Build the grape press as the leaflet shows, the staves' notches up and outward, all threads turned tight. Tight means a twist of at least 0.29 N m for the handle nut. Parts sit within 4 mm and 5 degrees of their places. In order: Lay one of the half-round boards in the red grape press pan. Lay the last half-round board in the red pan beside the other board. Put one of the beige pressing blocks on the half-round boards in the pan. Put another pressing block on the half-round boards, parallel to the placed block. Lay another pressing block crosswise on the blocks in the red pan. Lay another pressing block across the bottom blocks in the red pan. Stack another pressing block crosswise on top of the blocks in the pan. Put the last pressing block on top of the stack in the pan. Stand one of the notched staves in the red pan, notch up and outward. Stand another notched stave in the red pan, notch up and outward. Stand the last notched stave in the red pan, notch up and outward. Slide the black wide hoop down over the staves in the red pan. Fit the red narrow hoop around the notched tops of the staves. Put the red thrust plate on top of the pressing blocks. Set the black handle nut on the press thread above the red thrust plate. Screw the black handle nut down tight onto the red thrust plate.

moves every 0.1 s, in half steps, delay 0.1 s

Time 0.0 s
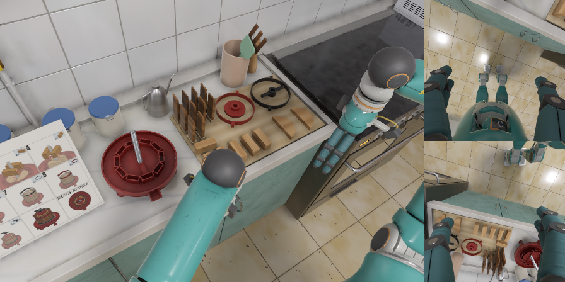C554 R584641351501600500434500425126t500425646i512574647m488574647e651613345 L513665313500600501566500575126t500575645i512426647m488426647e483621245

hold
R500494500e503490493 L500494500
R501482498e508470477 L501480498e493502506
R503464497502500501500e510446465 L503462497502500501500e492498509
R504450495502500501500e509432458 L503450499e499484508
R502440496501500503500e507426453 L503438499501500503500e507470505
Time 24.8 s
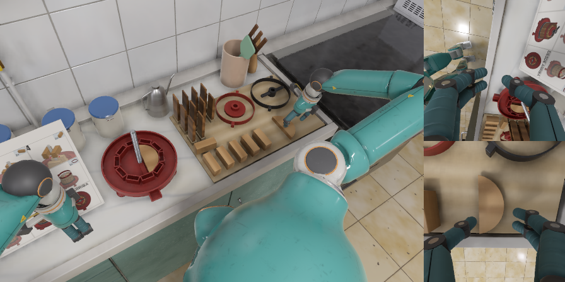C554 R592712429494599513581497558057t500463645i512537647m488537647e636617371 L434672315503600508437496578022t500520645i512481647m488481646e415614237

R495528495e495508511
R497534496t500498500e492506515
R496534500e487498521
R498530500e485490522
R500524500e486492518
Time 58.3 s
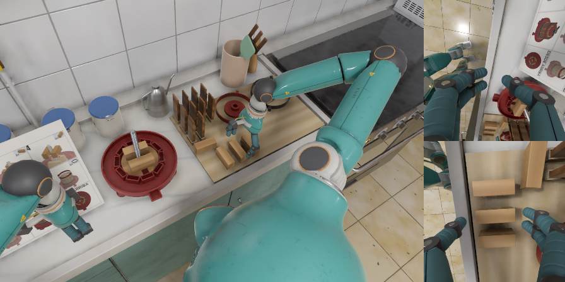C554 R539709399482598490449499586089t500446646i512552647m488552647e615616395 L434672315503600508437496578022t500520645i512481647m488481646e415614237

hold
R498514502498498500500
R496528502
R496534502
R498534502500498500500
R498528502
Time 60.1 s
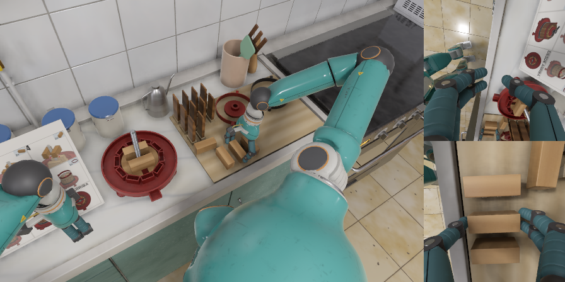C554 R539719399482598489447500585077t500452646i512546647m488546647e611620399 L434672315503600508437496578022t500520645i512481647m488481646e415614237

Ri500481498
R500490500t500530494i500476497m500477497
R500472500
R496456500
R490446497
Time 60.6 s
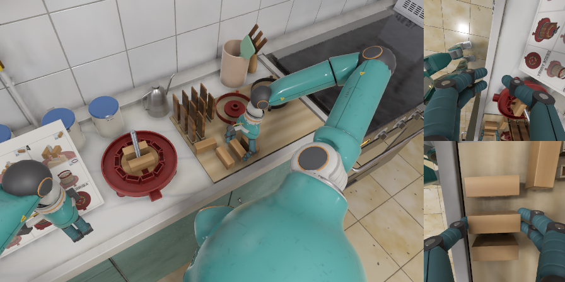C554 R539717399482598489447500585072t500455645i512544647m488544647e612619398 L434672315503600508437496578022t500520645i512481647m488481646e415614237

R475448491
R452458484500502500500
R428466477
R413466471498502500500e432512542 Le500500500
R407464469498504500500e420508543
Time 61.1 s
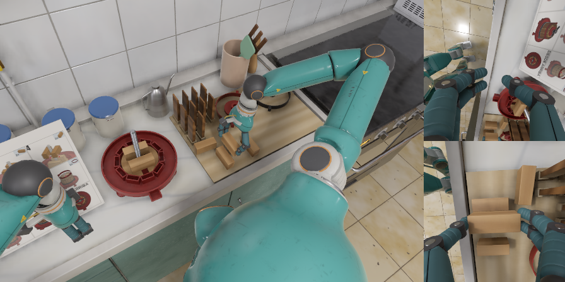C554 R531705397482598489448500586072t500455645i512544647m488544647e608619400 L434672315503600508437496578022t500520645i512481647m488481646e415614237

R407464469500504500500e415506538
R407466469
R405464470500502500500
R403468472500504500500
R402472478
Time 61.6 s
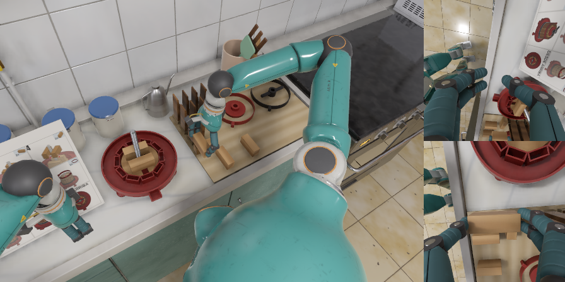C554 R503695388483598489451501587072t500455645i512544647m488544647e585621410 L434672315503600508437495578022t500520645i512481647m488481646e415614237

R401476484500502502500
R398482492500502502500e402498498
R400488498500504500500
R405492505
R424500509
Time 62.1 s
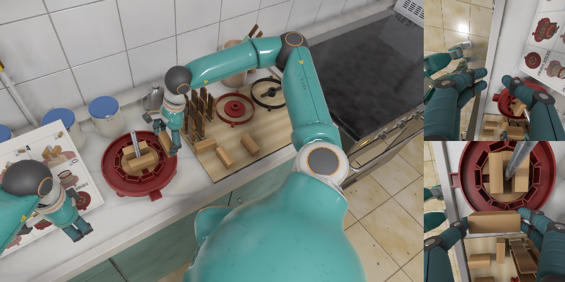C554 R479689385483598490453500588072t500455645i512544647m488544647e558621411 L434672315503600508437495578022t500520645i512481647m488481646e415613237

R447498508
R469498504500502502500
R488498503
hold
hold
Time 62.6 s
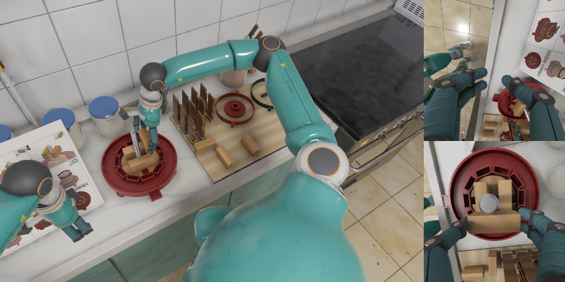C554 R463689386482598490454501589072t500455645i512544647m488544647e546623409 L434672315503600508437496578022t500520645i512481647m488481646e415613237

hold
R498512498502500500500
R497524496502498502500
R495530495502498502500
R496528498502498502500
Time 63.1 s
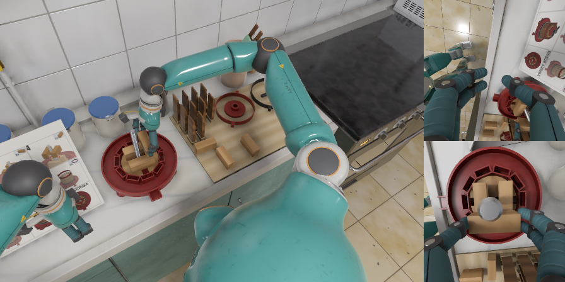C554 R463692386481598491453499588072t500455645i512544647m488544647e546624409 L434672315503600508437496578022t500520645i512481647m488481646e415613237

R498520498
R500514498
R500508500
hold
hold
Rt500515498i500488499m500488499
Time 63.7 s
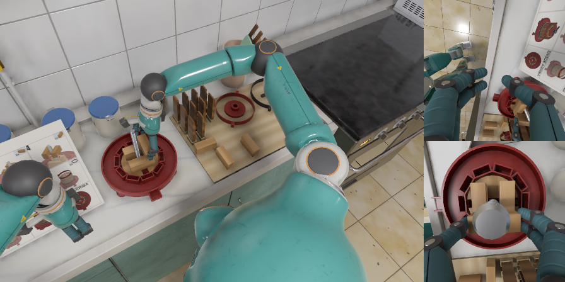C554 R462696386481598491453499588072t500455645i512544647m488544647e545627410 L434672315503600508437496578022t500520645i512481647m488481646e415613237

Rt500499500i500500501m500500501
Rt500499500i500502500m500502500
Rt500498500i500503500m500503500
Rt500497500i500503500m500503500
Rt500494500i500505500m500505500
Rt500495500i500504500m500504500
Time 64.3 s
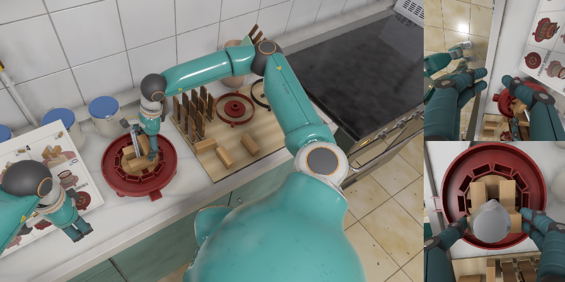C554 R462696386481598491453498588080t500451645i512548647m488548647e545627410 L434672315503600508437496578022t500520645i512481647m488481646e415614237

hold
Rt500500501
hold
R500490500
R500472500
R506458499
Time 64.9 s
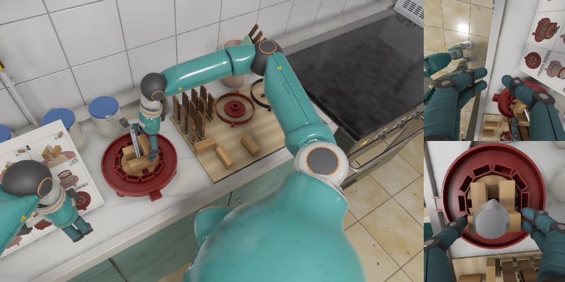C554 R462695386481598492453498588086t500448646i512551647m488551647e545627410 L434672315503600508437496578022t500520645i512481647m488481646e415614237

R516454498500498498500
R538464499503498494500
R563482498505498493500e542474505
R585496498505500491500e558476507
R597504500505498489500
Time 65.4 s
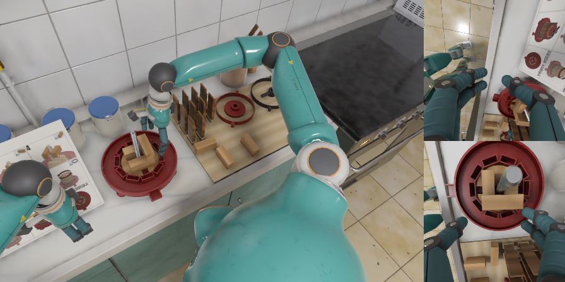C554 R473686385485599494452498588086t500448646i512551647m488551647e551621410 L434673315504600508437496578022t500520645i512481647m488481646e415614237

R602510506508498487500
R601518514508498487500
R598524520506498487500
R598530526506498487500
R595534530506498487500
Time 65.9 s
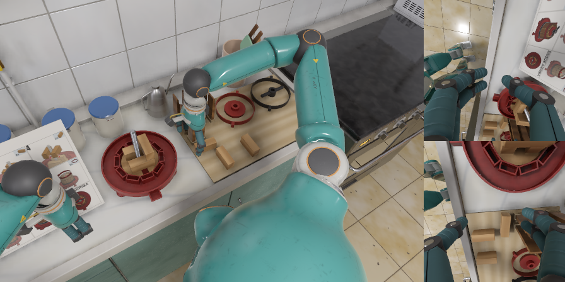C554 R500690388496600500450498587086t500448646i512551647m488551647e571618411 L434672315504600509437496578022t500520645i512481647m488481646e415614237

R593536531506498487500
R590536535508498487500e564500488
R590538535508498487500e562494483
R591538533506498487500e565498482
R591536533505498489500
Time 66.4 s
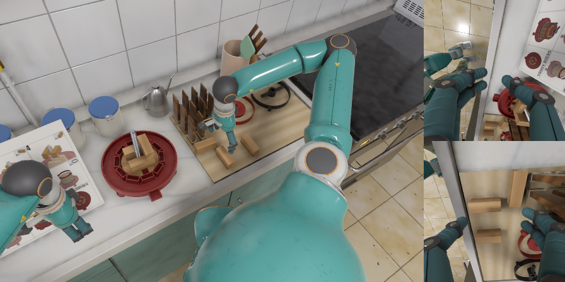C554 R526700397507600506448499586086t500448646i512551647m488551647e589619408 L434672315503600509437495578022t500520645i512481647m488481646e415614237

R589538533506498487500
R583534532507500489500
R569528527505500491500
R550518518503500492500
R529510512
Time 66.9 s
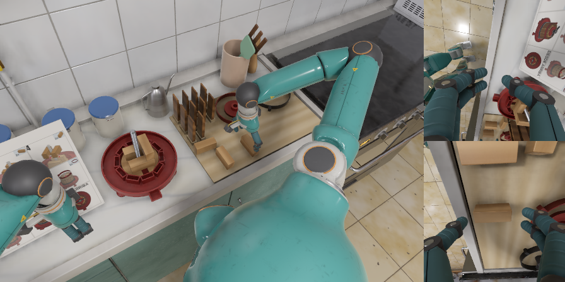C554 R547709405517598510447500585086t500448646i512551647m488551647e604619403 L434672315503600508437496578022t500520645i512481647m488481646e415613237

R511504505502500498500
R502502500
hold
hold
R498512500t500498500i500502500m500502500
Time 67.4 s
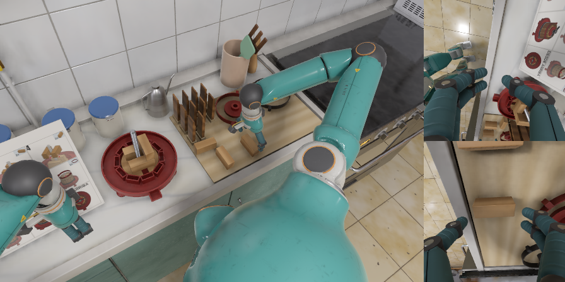C554 R550710406518598511447500585086t500448646i512551647m488551647e606619401 L434672315503600508437496578022t500520645i512481647m488481646e415613237

R498526500
R500534500
R500534500
R500528500
R500522500
